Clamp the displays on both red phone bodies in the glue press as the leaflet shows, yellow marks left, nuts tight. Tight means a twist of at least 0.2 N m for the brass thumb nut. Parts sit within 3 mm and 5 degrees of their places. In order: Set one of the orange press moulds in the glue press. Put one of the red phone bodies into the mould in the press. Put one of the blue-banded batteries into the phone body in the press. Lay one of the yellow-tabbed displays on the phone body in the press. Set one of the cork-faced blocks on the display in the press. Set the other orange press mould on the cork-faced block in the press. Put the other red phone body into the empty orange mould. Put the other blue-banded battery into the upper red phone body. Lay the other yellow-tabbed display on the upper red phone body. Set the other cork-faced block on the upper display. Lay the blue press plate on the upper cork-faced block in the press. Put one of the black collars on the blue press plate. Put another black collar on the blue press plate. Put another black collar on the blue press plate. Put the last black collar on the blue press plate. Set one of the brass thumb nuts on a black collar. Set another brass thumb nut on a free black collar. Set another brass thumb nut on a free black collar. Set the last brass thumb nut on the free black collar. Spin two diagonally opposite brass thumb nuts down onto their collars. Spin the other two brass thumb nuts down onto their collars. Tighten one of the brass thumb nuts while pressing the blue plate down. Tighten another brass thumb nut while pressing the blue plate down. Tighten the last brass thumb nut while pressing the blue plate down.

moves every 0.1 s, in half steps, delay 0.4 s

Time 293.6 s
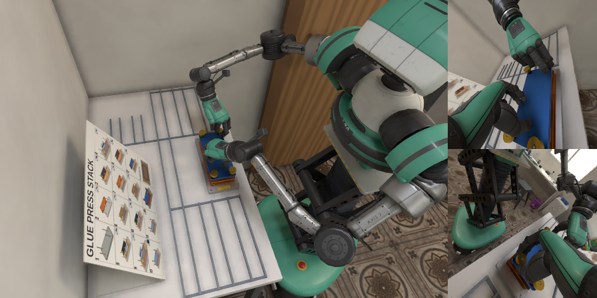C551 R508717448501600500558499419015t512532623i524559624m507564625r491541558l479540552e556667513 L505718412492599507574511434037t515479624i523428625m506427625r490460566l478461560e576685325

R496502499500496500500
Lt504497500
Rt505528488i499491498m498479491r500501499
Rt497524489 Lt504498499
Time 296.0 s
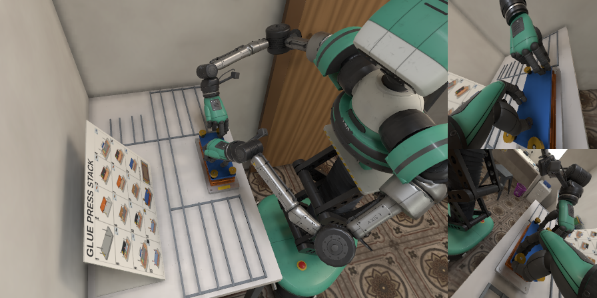C551 R507717447501600499538499407020t522530624i524564625m507566626r490543556l478542551e560665517 L505718412492599508574511434036t516478625i523428625m506427625r490460566l478461560e576685325

R498500502i501500500r500498504l500500503 Lt499501501
R498500502t500507500i501495500m499494499r500499505l500500504
R502502500t500512500i500490500m499488499
Rt500511500i500489500m500488499
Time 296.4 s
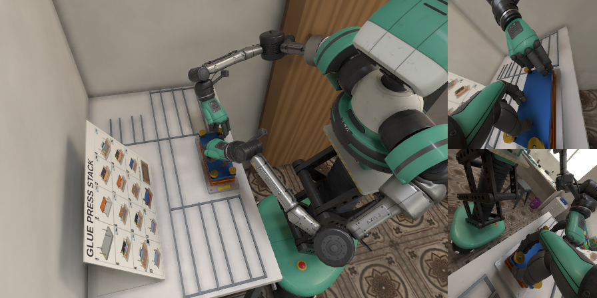C551 R506717447501600500559499419036t517522624i523572625m507573626r490541559l478541553e555667512 L505718412492599508574511434037t517479624i523428625m506427625r490460566l478461560e576685325

Rt500508500i500490500m500495500
Rt500498500i500496500m500501500
Rt500504499i500499500m500496499
Rt502518494i498493498m500489496r500500498l500500498 Lt499501501
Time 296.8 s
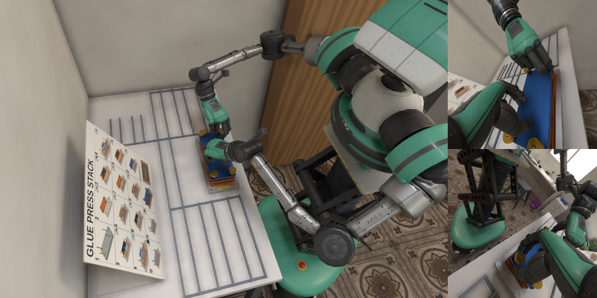C551 R507717447501600500559499420029t515525624i524570625m506568625r490540565l479539559e556667512 L505718413492599508574511434037t516479624i523428625m506427625r490460566l478461560e576685325

R498502502500506498500t503527490i498489496m499485494r500500497l501500497
R500500502500516498500i498489496
R500500500500526500500i498488496m499485494r500500497l501501497 Lt499502500
R500500500500530500500t504527490i498488496r500500497
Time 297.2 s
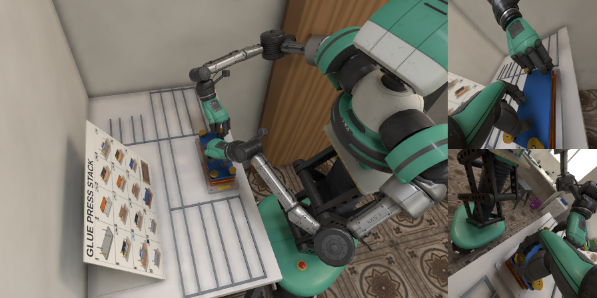C551 R507717447501600500559499420020t515529624i524563626m506565626r490540566l479539559e556667512 L505718413492599508574511434037t516479624i523428625m506427625r490460566l478461560e576685325

R498500500500526500500t505530488i498486495m500484493l500500498e515484519 L498520498
R498500500500514500500t507532486m500483492r500500497l500500498
Rt508531487l500500498
Rt508528488i497488495m500484492r500501497l500501498
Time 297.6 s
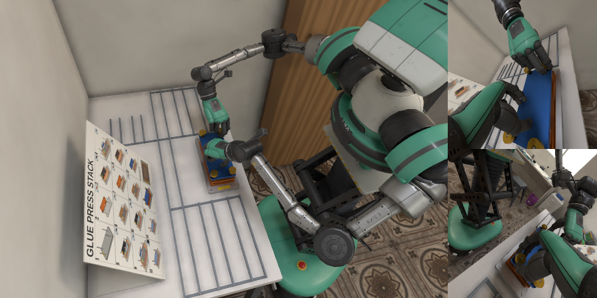C551 R507717448501600500553499415016t514531624i524562625m505563625r490540563l479539557e558667514 L505718413492599508574511434037t515479625i523428625m506427625r490460566l478461560e576685325

Rt507526490i497489496m499485494l500501498
Rt507525491i497490496m499486494
Rt507523491m499487494r499501499 Lt499500500
R500500498t508522492i498491497l500501499
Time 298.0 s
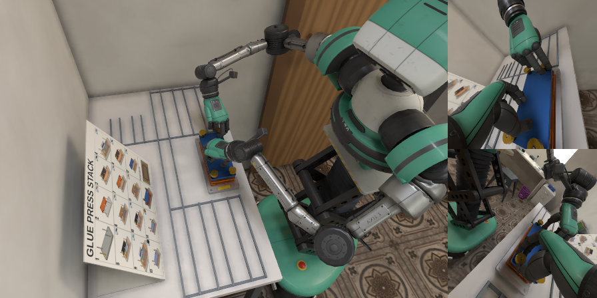C551 R507717448501600500540500408015t512532624i525561625m506563625r490540559l479540553e560664517 L505718413492599508574511434037t515480624i523428625m506427625r490460566l478461560e576685325

Rm500488495
Rt508523492m500488495r500501499 Lt499500501
hold
hold
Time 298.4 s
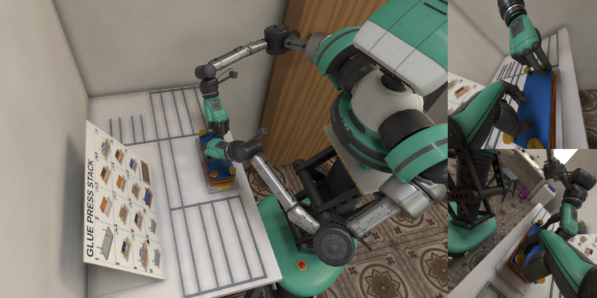C551 R507717448501600500540499409016t512531624i524561625m506563626r490541557l478541552e560664517 L505718413492599508574511434038t515480624i523428625m506427625r490460566l478461560e576685325

R500500498500516500500
R500500498500530500500
R500498498498524500500t509524492i497491497r500501499
hold
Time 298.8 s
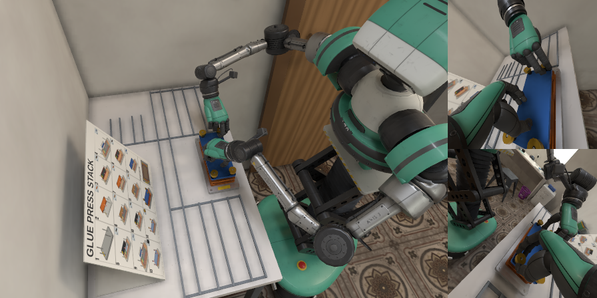C551 R507717448501600500540500409016t513531624i524561625m506562625r490542556l478542551e560664517 L505718413492599508574511434037t515480624i523428625m506427625r490460566l478461560e576685325

Lt499500500
Rt512523492
R498500500500504500500
R498500500500516500500t512523492i499491497
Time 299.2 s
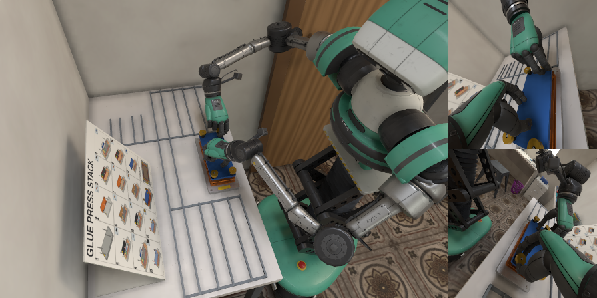C551 R507717448501600500528499404016t511531624i524561625m506563626r490542556l478542551e563663519 L505718413492599508574511434037t515480625i523428625m506427625r490460566l478461560e576685325

R500500500500526498500m499490495
R502500500500522498500
Lt499499501
hold
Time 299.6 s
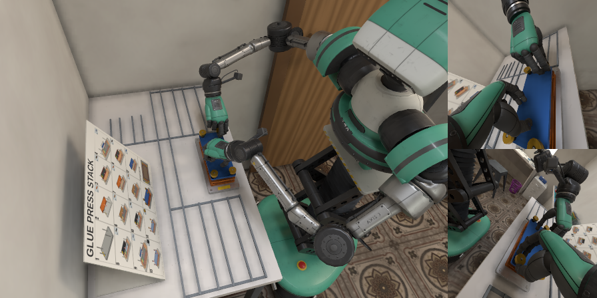C551 R507717447501600499527499404017t512530624i523561625m506562625r490543556l478542551e563663520 L505718413492599508574511434037t515480624i523428625m506427625r490460566l478461560e576685325

Rt513524491i498490496
R502500498500502500500
R502500498500514500500 Lt498499500
R502500498500528500500t513526490i498490496m500489495
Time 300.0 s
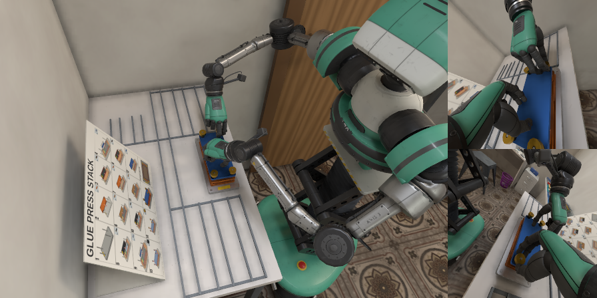C551 R507717447501600499514499401016t512530624i524561625m505561625r490543556l478542551e565661522 L505718413493599508574511434037t515480624i523428625m506427625r490460566l478461560e576685325

R502500498500524498500i497489496
Rt515527489m500488495
Rt516528489
R502500498500502500500 Lt499499499
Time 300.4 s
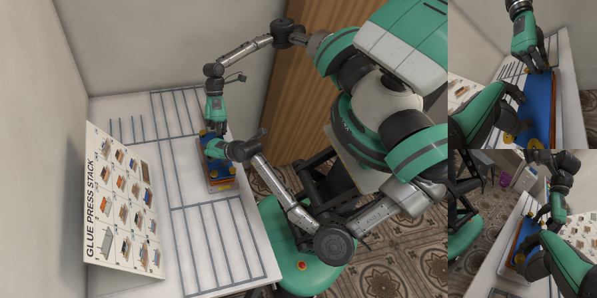C551 R507717447501600499510499401016t512530624i524561625m505561625r490543556l478542551e566660522 L505718413493599508574511434037t515480625i523428625m506427625r490460566l478461560e576685325

hold
hold
Rt517527489 L499516496i500499500
L499502496
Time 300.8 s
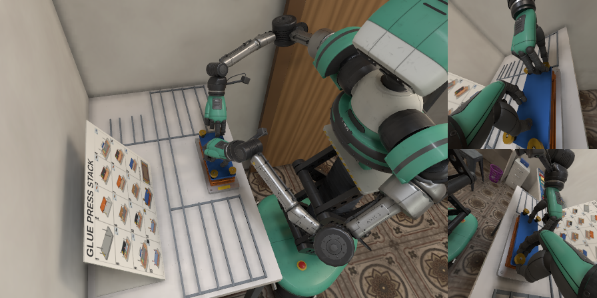C551 R507717447501600499500499400016t511530624i523561625m506562625r490543556l478542551e567659523 L505718413493599508574511434037t515479625i523428625m506427625r490460566l478461560e576685325

L499486494500500500500t498499501
L496462479498500500500t498500501
L495446462495500495500t500501501
L493462444493500493500t501501500
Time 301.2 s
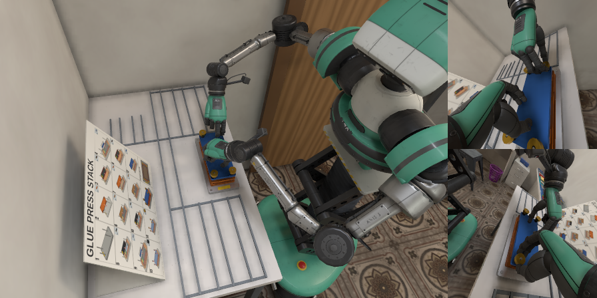C551 R507717447501600499500499400016t511530624i523561625m506562625r490543556l478542551e567659524 L505718413493599508574510434037t515479624i523428625m506427625r490460566l478461560e576685325

L492490435492500490500
L494514448493500493500
L496524469495500495500
R506500499 L500528488
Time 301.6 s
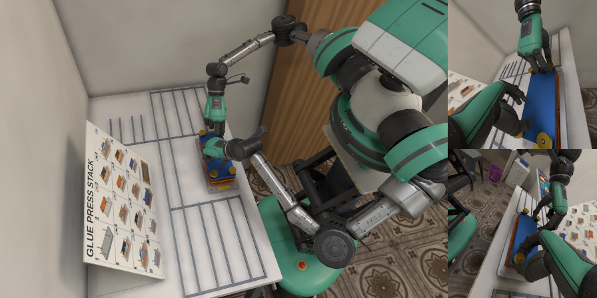C551 R506717447501600499500499400016t512530624i523562625m506561625r490543556l478542551e567659524 L504712408495600505574508434037t514479625i523427625m506427625r490460566l478461560e575682323

Rt515526490m500490496 L503526496
L502516498
hold
hold
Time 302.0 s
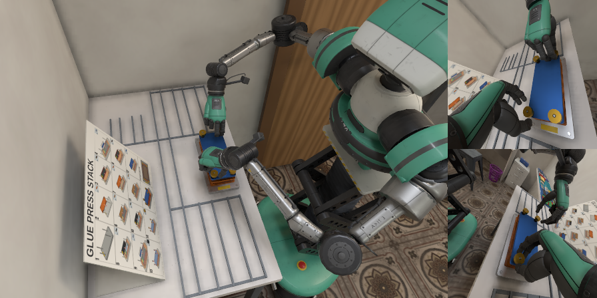C551 R506717447501600499500499400016t513530624i523562625m506560625r490543556l478542551e567659524 L502713398500600501574501433038t514480624i523427625m506427625r490460566l478461560e576680319

hold
hold
hold
Rt514525491m499491496 L504498501
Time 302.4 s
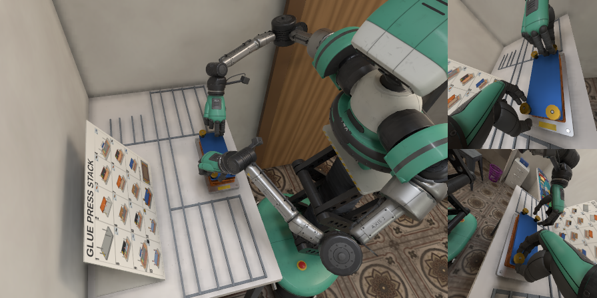C551 R506717447501600499500499400016t513531624i523563625m506560625r490543556l478542551e567659524 L502717397500600500574500433038t514480624i523427625m506427625r490460566l478461560e577681319

L506498501
hold
hold
hold
R502498500500500500500t514524491m501493497
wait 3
Rt512522492i498487496m500494497
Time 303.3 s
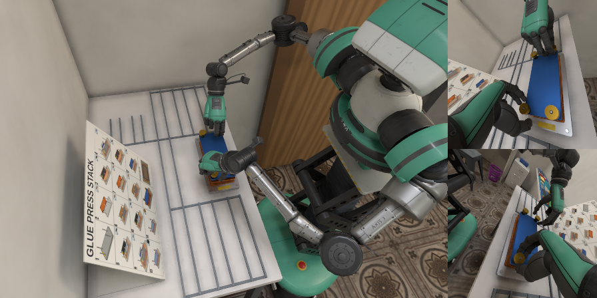C551 R506717447501600499500499400015t513531624i523563625m505559624r490543556l478542551e567659524 L503717397500600500574500433038t514480624i523427625m506427625r490460566l478461560e577681319

Rt506510498i499494499m500497499
Rt500499500i499500500m500501500
Rt500499500i500501500
Rt501499500i500502500m500502500
Rt501498500i500502500m500502500
Rt501497500i500504500m500504500
Rt502491500i500509500m500511500r500498504l500498504
Rt502493500i500506500m500512500r500499503l500499503
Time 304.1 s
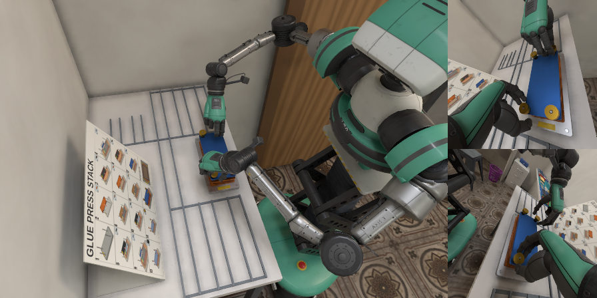C551 R506717447501600499500499400020t513529624i523565626m506561625r490543556l478542551e567659524 L503717397500600500574500433038t514480624i523427625m506427625r490460566l478461560e577681319

Rm500507500r500498507l501498506
Rt500499500r500499504l500500503
Rl500500503
Rr500500502l500500502
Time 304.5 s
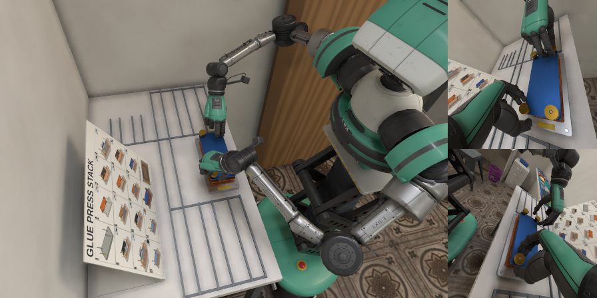C551 R507717447501600499500499400032t514523625i523571626m506569625r490542557l478541553e567659524 L503717397500600500574500433038t514480624i523427625m506427625r490460566l478461560e577681319

Rr500500502
Rr500500502
Rr500500502l501500501
Rr500500502
R500488498l500499501
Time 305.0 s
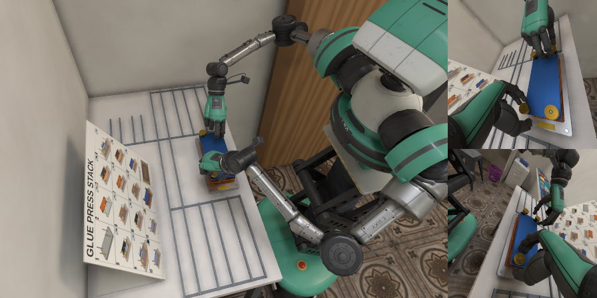C551 R507717447501600499500499400038t515520625i523573626m506573625r490540563l478540558e567659524 L503717397500600500574500433038t514480624i523427625m506427625r490460566l478461560e577681319

R503474495500502500500l500499501
R498468487498508500500
R492470478496518499500
R484480466492526500500
R480490457489530502500
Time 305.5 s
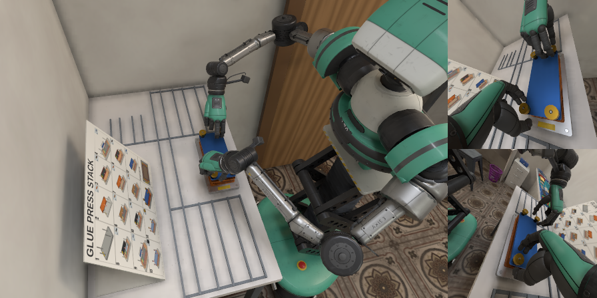C551 R507716447501600499500499400038t515520625i523573626m506573625r490540566l479540559e567658524 L503717397500600500574500433038t514480624i523427625m506427625r490460566l478461560e577681319

R478500457489532502500
R481502460491532502500
R488506469493526503500
R492508480495516503500
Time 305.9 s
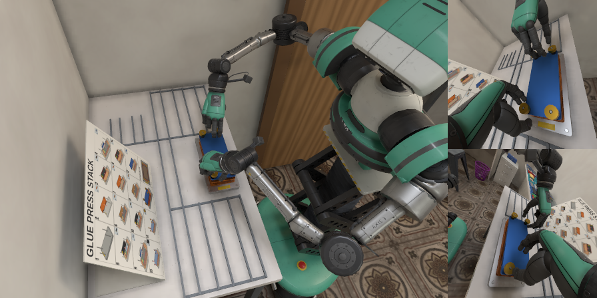C551 R505710443500600496488496401038t515520625i523573626m506573625r490540566l478539560e567658524 L503717397500600500574500433038t514480624i523427625m506427625r490460566l478461560e577681319

R494510489496508501500
R498514491
R499518496
R498518498
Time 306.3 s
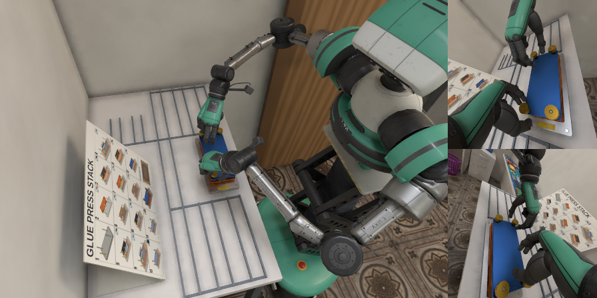C551 R501711434497599490467490406038t515520625i523573626m506573625r490540566l478539560e566660522 L503717397500600500574500433038t514480624i523427625m506427625r490460566l478461560e577681319

R500518498
R500518500
R500518500
R500516500
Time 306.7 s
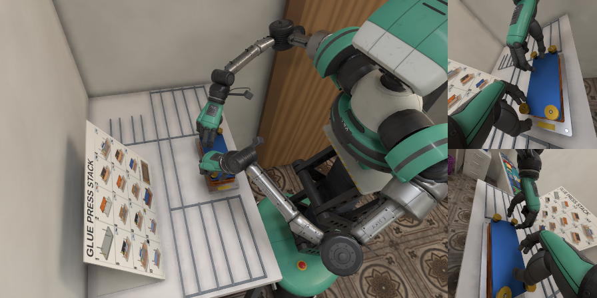C551 R500714432497599488464488408038t515520625i523573626m506573625r490540566l478539560e565662521 L503717397500600500574500433038t514480624i523427625m506427625r490460566l478461560e577681319

R500512500
Rt500501500
hold
hold
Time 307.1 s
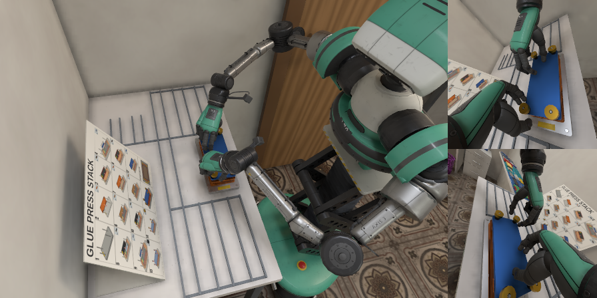C551 R500718432497599488464488408038t515520625i523573626m506573625r490540566l478539560e565664521 L503717397500600500574500433038t514480624i523427625m506427625r490460566l478461560e577681319

L498500500
R500512500500500500500
R500514500
hold
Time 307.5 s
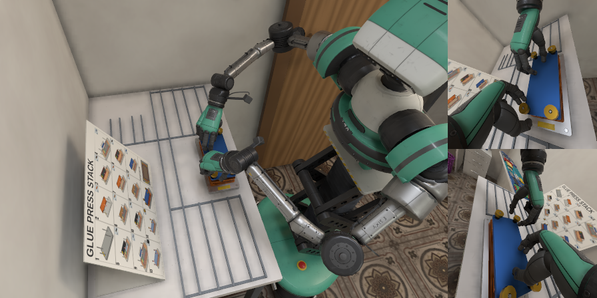C551 R500718432496599489464488408038t515521624i523573626m506573625r490540566l478539560e565664521 L503717397500600500574500433038t514480624i523427625m506427625r490460566l478461560e577681319

hold
R500516498
hold
L496500501
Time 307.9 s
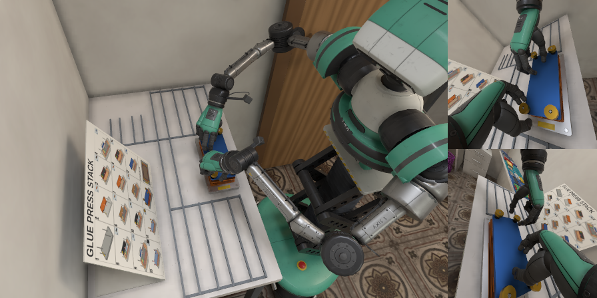C551 R500718432496599490463489408037t515521624i523573626m506573625r490540566l478539560e565664520 L503716397500600500574500433038t514480624i523427625m506427625r490460566l478461560e577681319

L482500507
L471498515
R500518500 L467498510500500498500
L471500502
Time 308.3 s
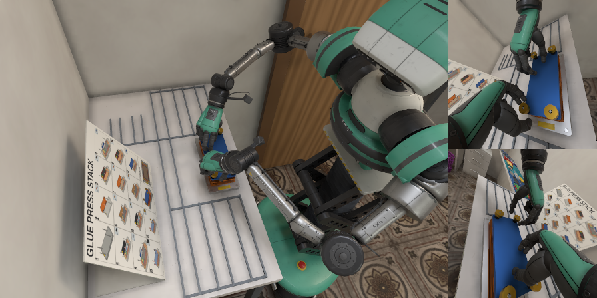C551 R500718432496599490463489408038t515521624i523573626m506573625r490540566l478539560e565664520 L503716397500600500574500433038t514480624i523427625m506427625r490460566l478461560e577681319

L475500503
L476500509t500494500
L482500519t502493500
L489500524t503493499
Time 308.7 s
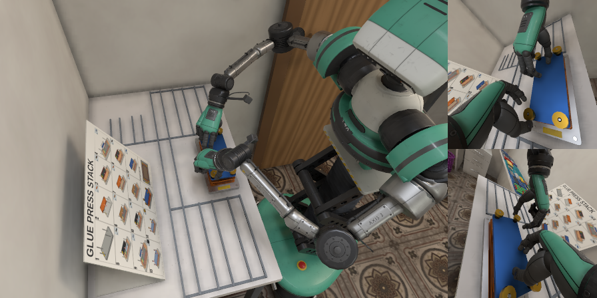C551 R500718432496599490463489408037t515521624i523573626m506573625r490540566l478539560e565664520 L498716399501600500574499433042t515484625i523427625m506427625r490460566l478461560e574680322

Rt499501501 L499500526t505490499
Rt499502501 L507500528t507492499
L516502522t509495500
R502518500 L525502519t512496500
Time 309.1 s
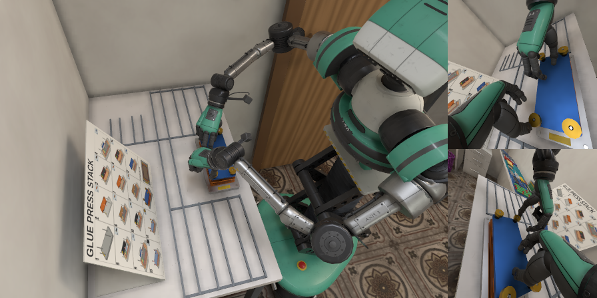C551 R499718432497599490463490408038t515520624i523573626m506573625r490540566l478539560e565664520 L495716400501600500574499433043t511485625i523427625m506427625r490460566l478461560e571679325

R502518500 L528502512t516498501
L531502506
R504516501t498503500 L531502500t520504502
R504516501 L529502496t521509503
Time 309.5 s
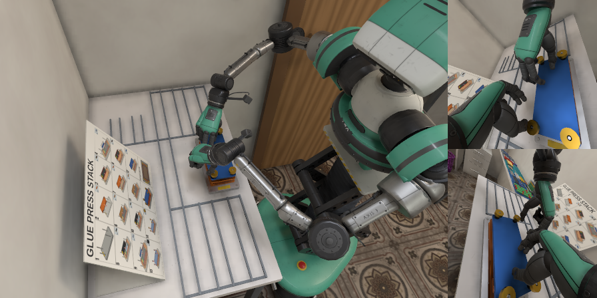C551 R499718432497599490463490408038t516520625i523573626m506573625r490540566l478539560e565664520 L495716404500600500574500433034t504476623i523427625m506427625r490460566l478461560e570679327

L522500492t523515504
R504514501t497504499 L514500489t524521505
L506500489t524526505
Rt496503499 L502502490t525530505
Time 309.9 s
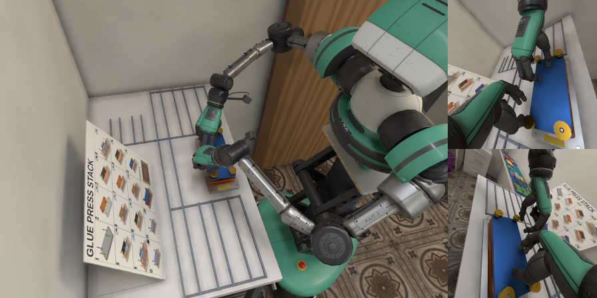C551 R499718432497599490463490408039t516519625i523573626m506573625r490540566l478539560e565664520 L498716403500600500574500433023t503465620i523427625m506427625r490460566l478461560e572680325

L496504497t524533503
Rt496503500 L495504505t522533502
Rt496503500 L495508515t519528500
R502514500 L491506523t514515498
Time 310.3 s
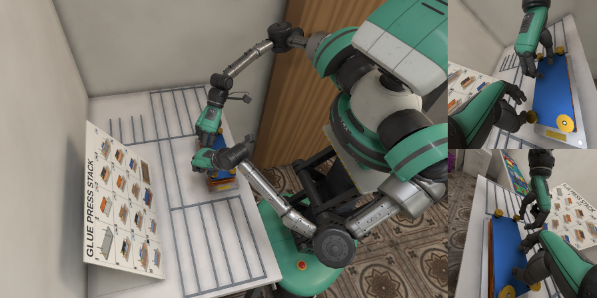C551 R499718432497599490463490408037t517521624i523573626m506573625r490540566l478539560e565664520 L497716399500600501574501433021t512463621i523427625m506427625r490460566l478461560e573680323

R500516500 L491502523t503501499
Rt499503500 L498502522t498494500
R498518500 L506502520t495489502
Rt499502500 L511500516t494486501
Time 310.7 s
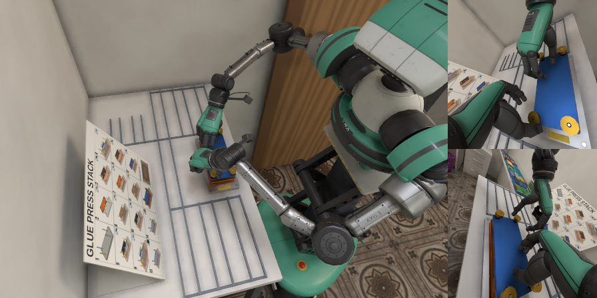C551 R500718432497599490463489408038t513521624i523573626m506573625r490540566l478539560e565664520 L495716400501600501574500433057t533499624i523427625m506427625r490460566l478461560e572680325

Rt499502500 L516502509t493486501
Rt499502500 L518502500t487489500
L518502491t488492500
Rt499501501 L515502485t490495500
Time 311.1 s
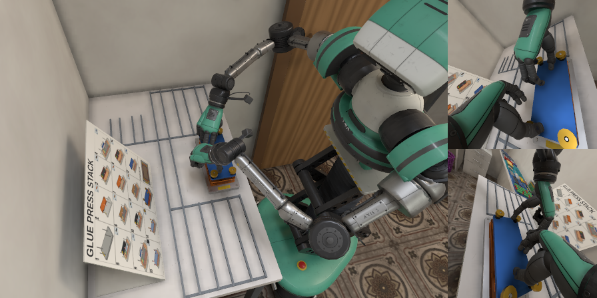C551 R500718432496599490463489408037t514521624i523573626m506573625r490540566l478539560e565664520 L496716405501600501574500433053t532494624i523427625m506427625r490460566l478461560e571680328

L508502479t494498500
L501502474t494499500
L502504472e509494475
L506504471500494500500t494499500
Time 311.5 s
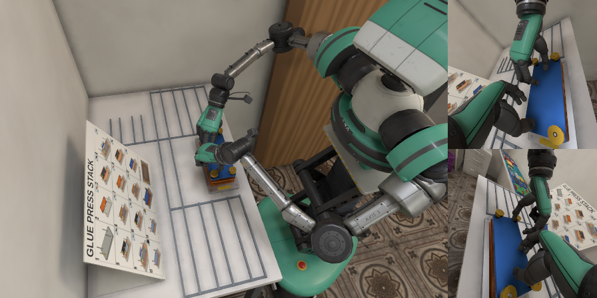C551 R500718432497599490463489408036t514522624i523573626m506573625r490540566l478539560e565664520 L500716405501600501574500433039t520481624i523427625m506427625r490460566l478461560e572681326

Rt499500500 L506504481500454500500t496499500
L501504494500412498500t501500500
R500518500t500501500 L497502504500390498500
Rt500501500 L497500505498382500500
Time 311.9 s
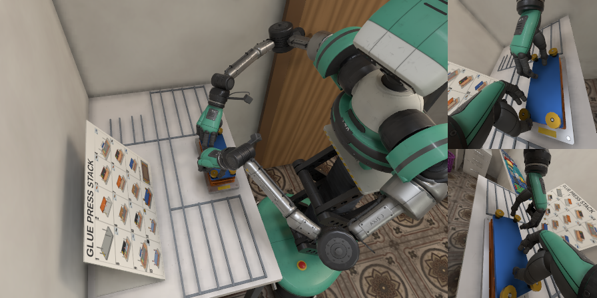C551 R500718432496599490463489408037t515522625i523573626m506573625r490540566l478539560e565664520 L502716399501600500575500434038t514480624i523427625m506427625r490460566l478461560e575681322

L497500504498380500500
L498500502498384502500e474508601
L500500502498422502500
hold
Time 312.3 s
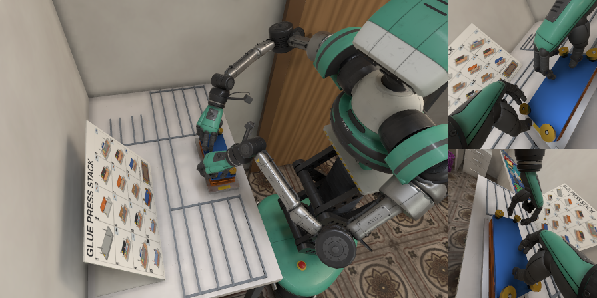C551 R500718432496599490463489408037t515521625i523573626m506573625r490540566l478539560e565664520 L503717398501600501600499491038t514479624i523427625m506427625r490460566l478461560e576685325

Rt499500500
hold
hold
hold
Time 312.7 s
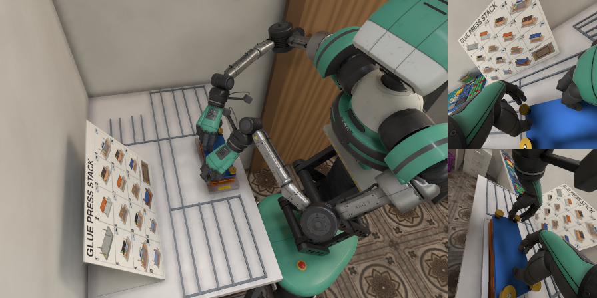C551 R500718432496599490463489408037t515521624i523573626m506573625r490540566l478539560e565664520 L503717398500600500584500554038t514479624i523427625m506427625r490460566l478461560e572688342

L496502501
L494504501
L494504501
hold
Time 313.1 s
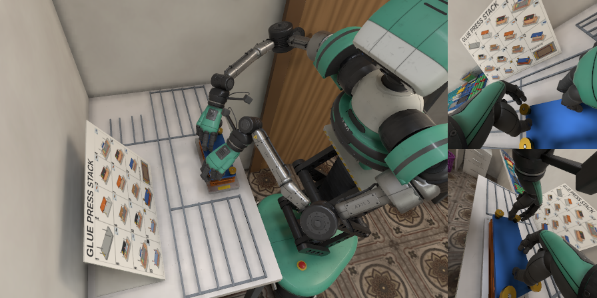C551 R500718432496599490463489408038t515521624i523573626m506573625r490540566l478539560e565664520 L503717398500600500584500555038t514479624i523427625m506427625r490460566l478461560e572688343

hold
hold
hold
hold
